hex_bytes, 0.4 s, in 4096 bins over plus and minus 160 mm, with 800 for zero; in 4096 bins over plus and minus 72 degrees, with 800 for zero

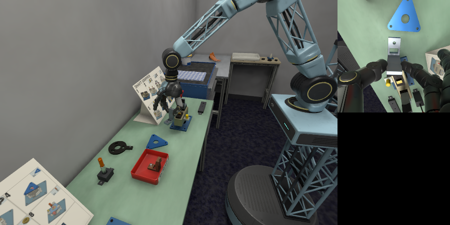R -4 467 758, -3 100 1, -76 -3 65, 23, tips 0 -24 175, 30 94 177, 0 23 178, -30 94 177. Camera 1511, -2 53 85, 100 4 0

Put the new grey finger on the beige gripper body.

3DF91B8117F880B672F1A800800800800800800800800800800800800
